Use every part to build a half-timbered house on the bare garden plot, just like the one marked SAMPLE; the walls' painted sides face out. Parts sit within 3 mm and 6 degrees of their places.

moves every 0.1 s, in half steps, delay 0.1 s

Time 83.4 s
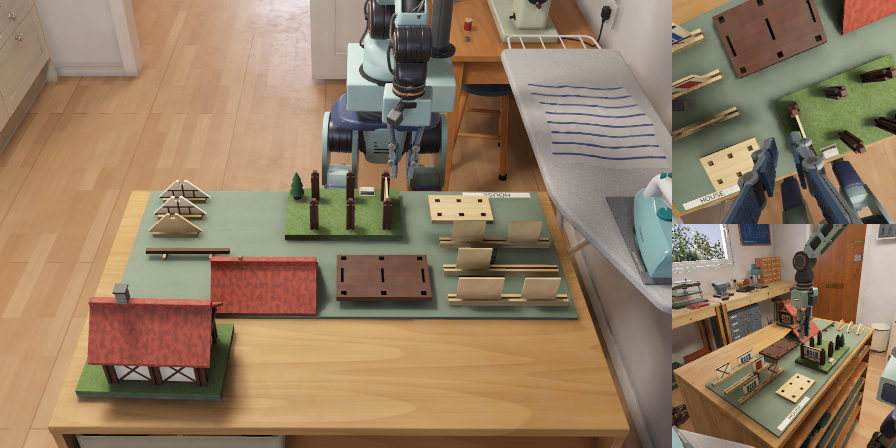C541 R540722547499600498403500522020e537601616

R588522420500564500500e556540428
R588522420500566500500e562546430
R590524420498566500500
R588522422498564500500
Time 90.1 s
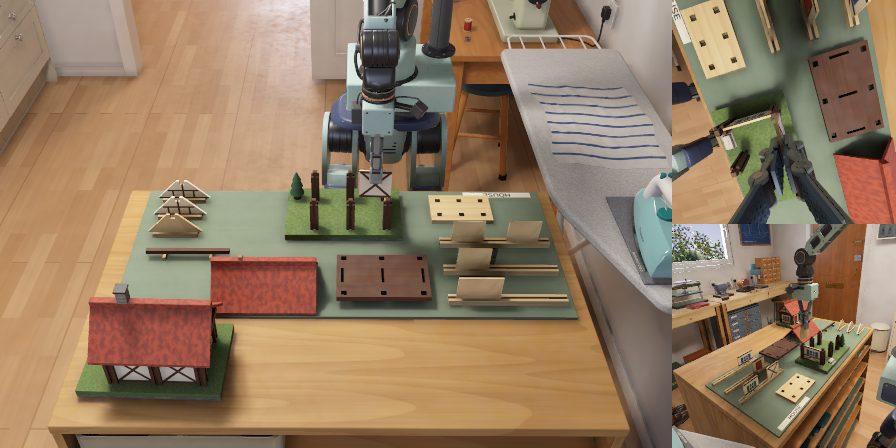C541 R519721544501600498498498400003e521601618

hold
R500500500
hold
hold
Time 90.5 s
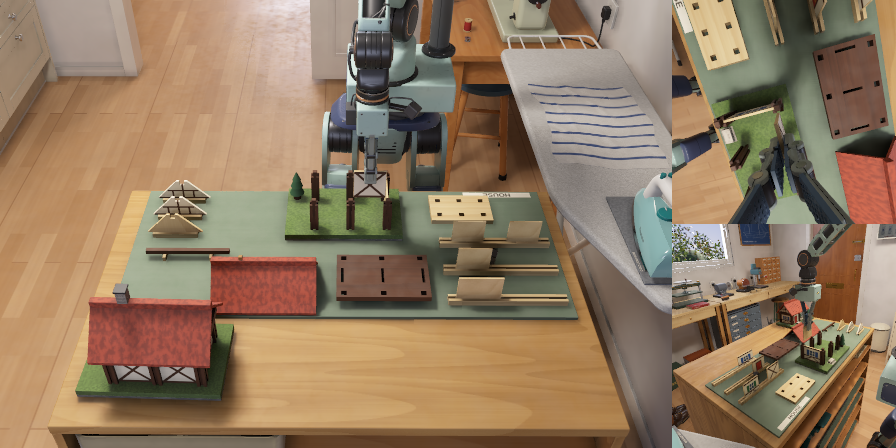C541 R518722545501600499499499400003e521601617

R500504498502500500500
R500510498504500500500
R500518498
R500522500
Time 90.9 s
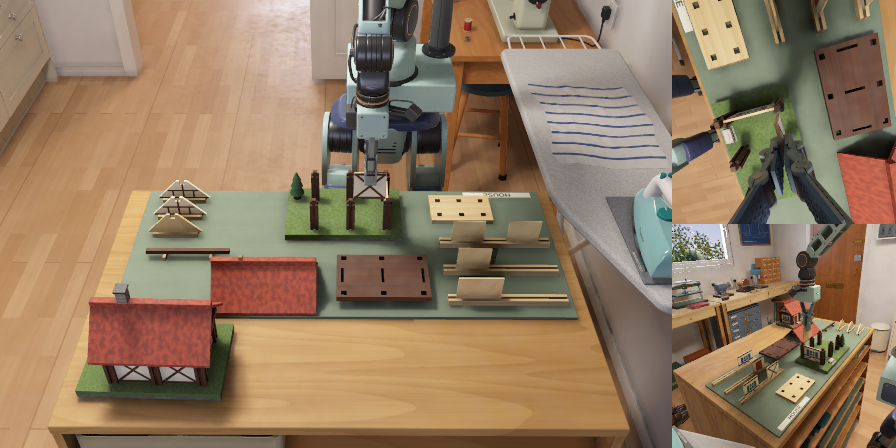C541 R518724544501600501499501400003e520602615

R500518500
R500514500
hold
hold
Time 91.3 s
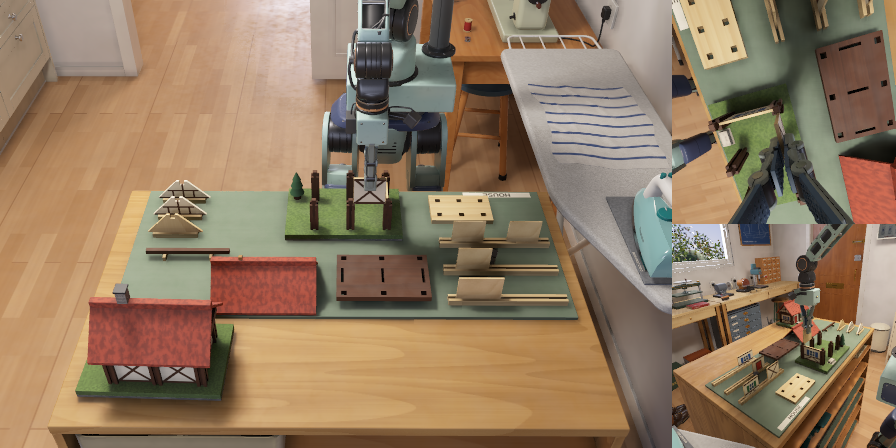C541 R518726544501600500499500400003e520603614

R500500502
R500492502
hold
hold
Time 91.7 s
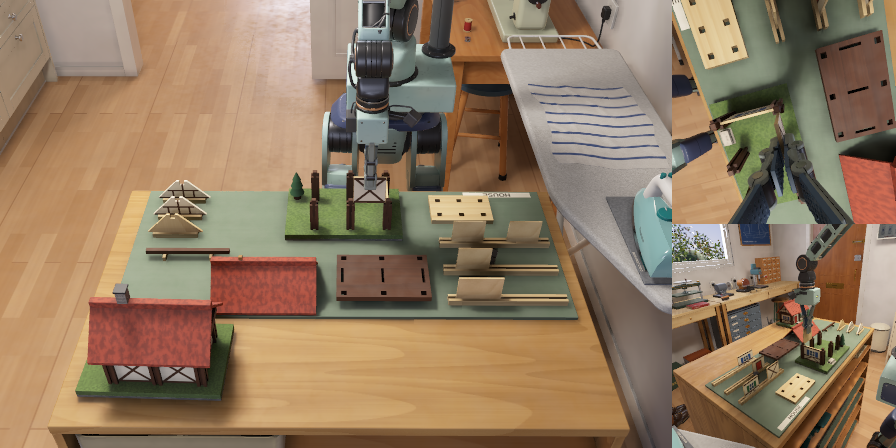C541 R518725545501600500499500400003e520602615

hold
R500500500498500500500
R500500502496500502500
R500506502
R500512500
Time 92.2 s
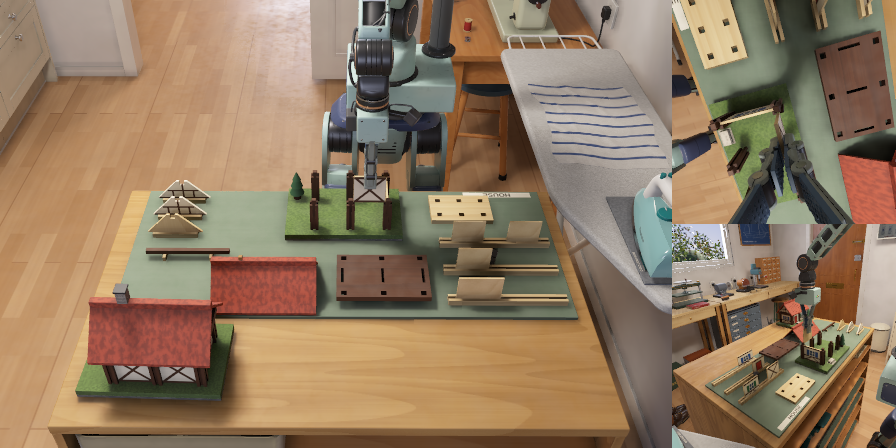C541 R518725545500600499499499400003e521602615

R500510500
R500504500
hold
hold
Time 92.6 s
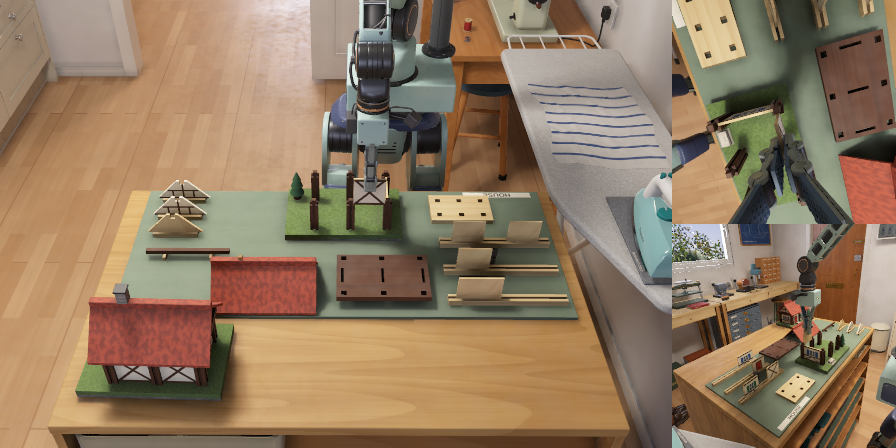C541 R518727545500600499499499400003e520602615

R500512500
R500526500
R500542498
R500552498
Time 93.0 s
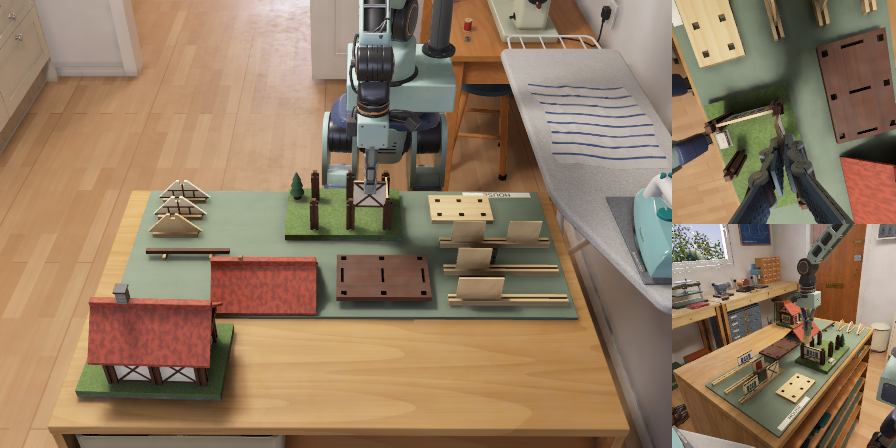C541 R518731545500600499499499400003e519604611

R500554500
R500548500
R500536500
R500522500
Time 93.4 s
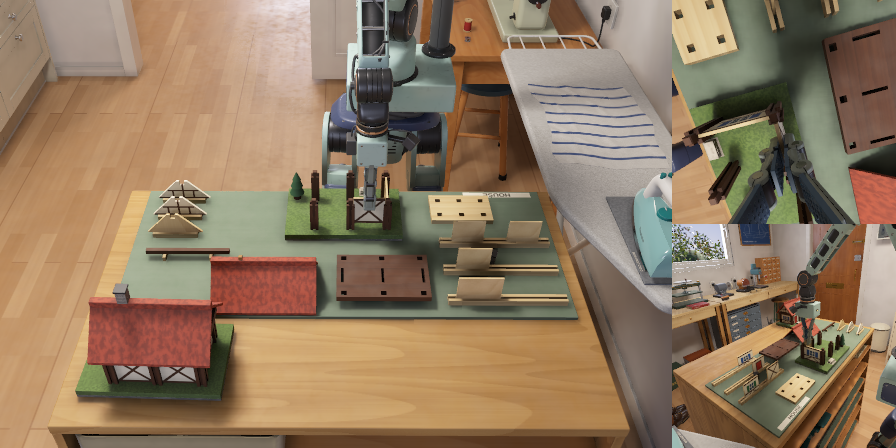C541 R518742545500600499499499400003e518608605

hold
R500502500
hold
hold
R500502500500500500514
